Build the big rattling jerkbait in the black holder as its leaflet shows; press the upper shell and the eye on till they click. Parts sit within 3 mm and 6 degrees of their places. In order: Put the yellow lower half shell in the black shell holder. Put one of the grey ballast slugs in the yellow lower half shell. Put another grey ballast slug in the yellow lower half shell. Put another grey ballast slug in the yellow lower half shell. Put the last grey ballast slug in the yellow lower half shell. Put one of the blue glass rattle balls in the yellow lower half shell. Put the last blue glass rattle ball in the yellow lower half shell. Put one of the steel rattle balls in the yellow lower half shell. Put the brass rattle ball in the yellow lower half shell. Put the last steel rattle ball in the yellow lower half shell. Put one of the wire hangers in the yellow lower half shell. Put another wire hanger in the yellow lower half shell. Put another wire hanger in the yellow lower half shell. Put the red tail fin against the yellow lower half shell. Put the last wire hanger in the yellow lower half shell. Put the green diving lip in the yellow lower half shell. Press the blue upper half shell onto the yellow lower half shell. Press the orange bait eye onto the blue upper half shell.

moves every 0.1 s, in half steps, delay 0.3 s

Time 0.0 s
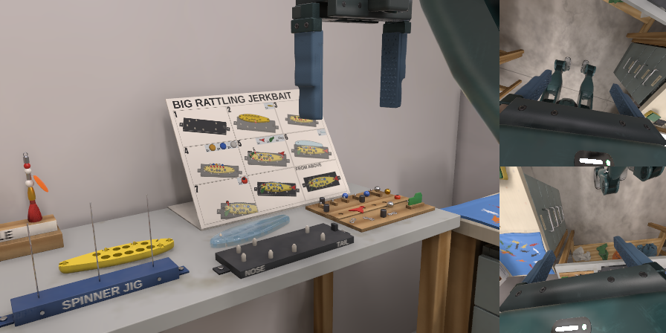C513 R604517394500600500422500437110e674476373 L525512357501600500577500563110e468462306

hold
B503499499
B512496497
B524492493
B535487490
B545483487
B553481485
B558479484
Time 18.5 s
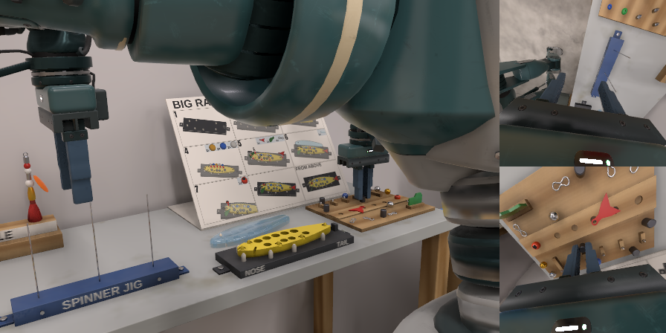C513 R565580501500600499407500464012e624526455 L445537380500600500447500585063e427483306

R490454488500502502500
R480446471500504502500
R464456449500506500500
R452474430500508500500
R444488418500510500500e475526495
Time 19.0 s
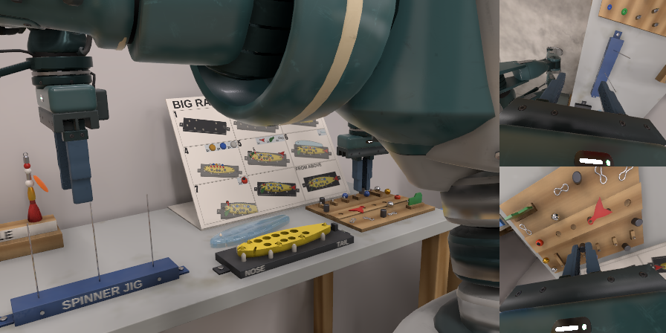C513 R563573499499600500406499465012e624525456 L445537380500600500447500585063e427483306

R439496413500512500500e469520500
R439500411500512500500e466510505
R439498411500512500500e463504509
R439500411498510502500e457500511
R439500411498510502500e452496514
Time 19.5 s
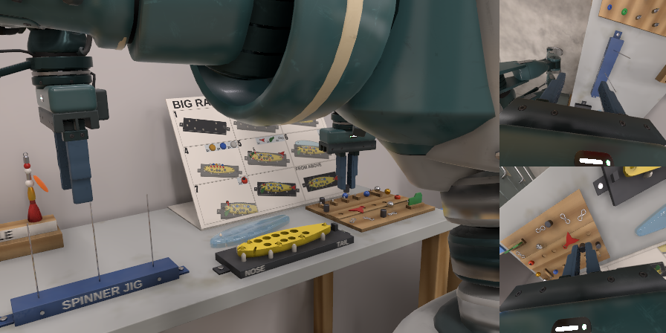C513 R549568479500600501404500473012e620528456 L445537380500600500447500585063e427483306

R439500411500510502500e448494513
R441500414500512500500e438494511
R445504421500510500500e439492509
R453510431498508500500e444498502
R467514452498506502500
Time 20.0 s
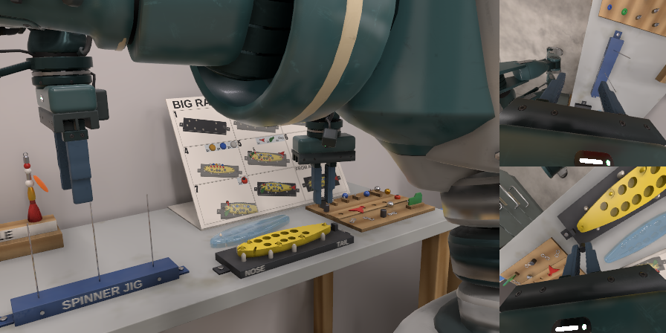C513 R533568455500600501401500483012e608527459 L445537380500600500447500585063e427483306

R481516473500504502500
R492512488
hold
hold
hold
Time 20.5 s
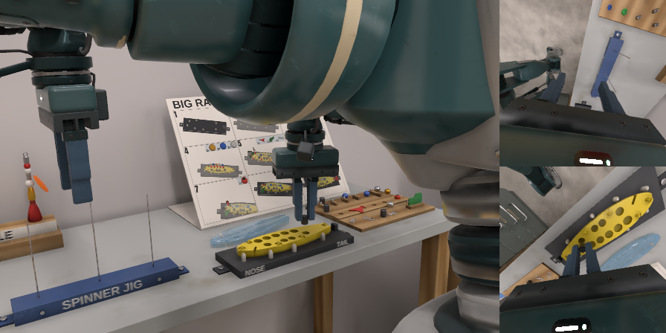C513 R523571442500600500401500489012e595528459 L445537380500600500447500585063e427483306

R502508498
R504516499498500498500
R504520499
R502520500
R502516500
R500512500
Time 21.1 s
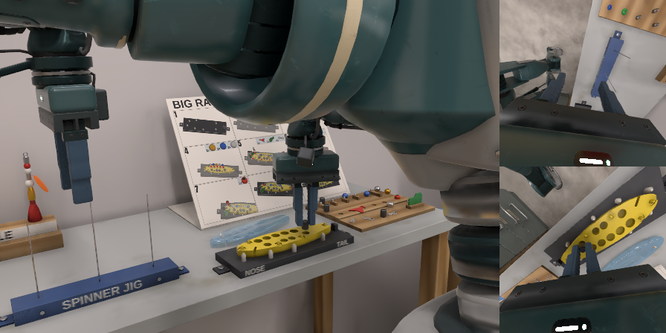C513 R524574442501600499401501489012e595529459 L445537380500600500447500585063e427483306

R500508500
hold
hold
hold
R500500500500500500514
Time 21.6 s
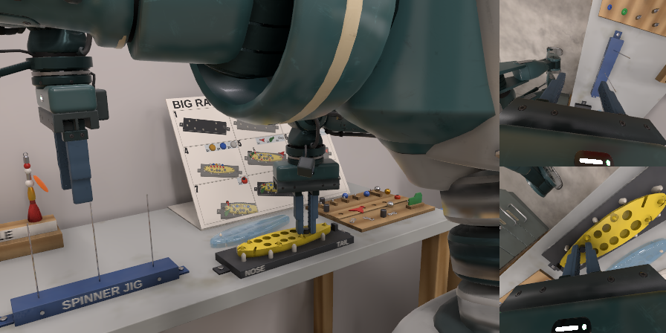C513 R524577442501600499401501489012e596530458 L445537380500600500447500585063e427483306

R500500500500500500504
hold
hold
hold
hold
R500494500
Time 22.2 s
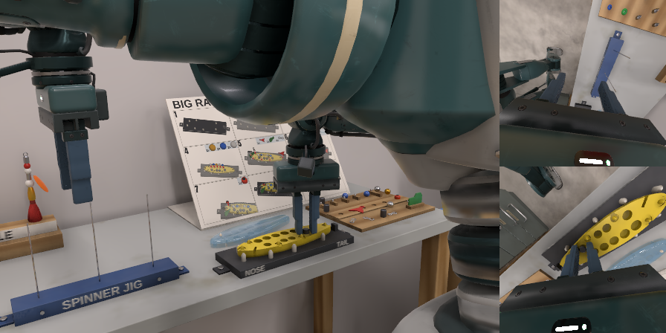C513 R524577442501600499401501489016e596530458 L445537380500600500447500585063e427483306

R502482502
R514476511500502500500
R535478528500506500500
R558486543500510500505 L500500500
R578492558500514500500
R586496565500514500500
R590498566500514500500
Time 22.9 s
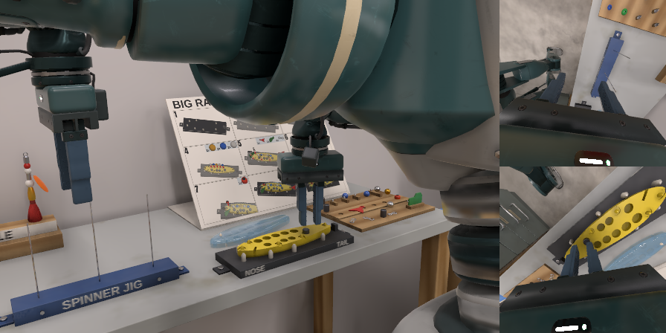C513 R528573444500600500400500491016e600528459 L445537380500600500447500585063e427483306

R590500566500516500500
R590502566500516500500
R586506566500514500500
R577510560500512500500
R562516546500510500500
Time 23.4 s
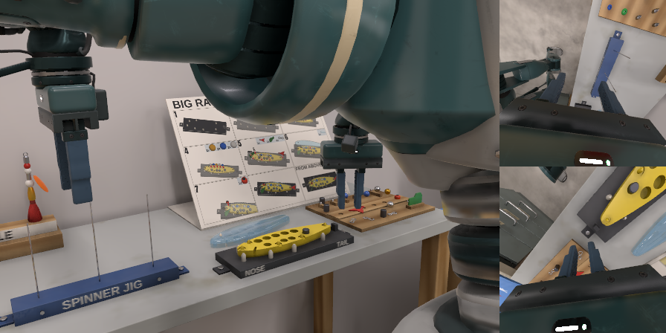C513 R550571460500600500400500505021e625520458 L445537380500600500447500585063e427483306

R541520529500506500500
R522518513
hold
R500502502
hold
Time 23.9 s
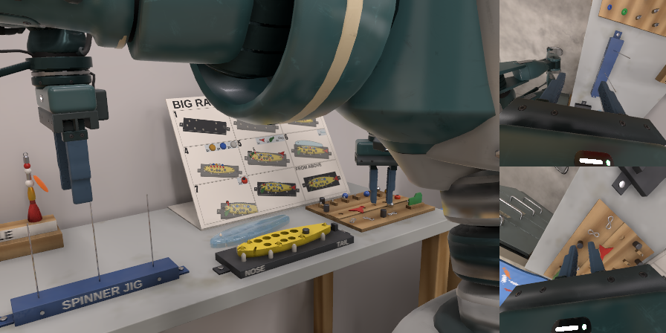C513 R568575474499600499401499515021e640513453 L445537380500600500447500585063e427483306

R500500500500502500500
hold
hold
R500510498
R500518498500500498500
